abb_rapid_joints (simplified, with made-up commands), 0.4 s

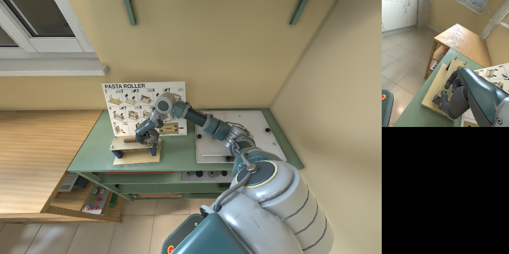R joints 33 41 -29 107 76 -81 -12, 480 -101 114, -20 12 -97, 56 83 -1, 5, tips 18 32 106, 18 59 108, 6 44 64, -10 42 58, -22 42 52. Torso joints 721. Base. Head -39 50. Camera 113 -52 618, 50 -40 -77, -63 -78 0
MoveAbsJ [33.0,40.7,-29.0,107.0,76.0,-81.4,-12.5], v10, fine, tool0;
g_MoveTo 4.5;
Set_thumb [17.6,32.3,106.5];
Set_index [18.3,59.1,108.3];
Set_middle [6.3,44.5,64.4];
Set_ring [-10.4,42.1,57.8];
Set_little [-21.7,41.5,52.4];
Set_torso [720.9];
Set_base [0.0,0.0,0.0];
Set_head [-39.0,50.1];

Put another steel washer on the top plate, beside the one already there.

g_MoveTo 9.8;
Set_thumb [17.6,29.9,106.7];
Set_index [17.3,64.1,108.3];
Set_middle [6.3,44.5,70.4];
Set_ring [-9.4,39.0,62.2];
Set_little [-21.7,39.5,55.4];
Set_base [0.0,0.1,0.0];
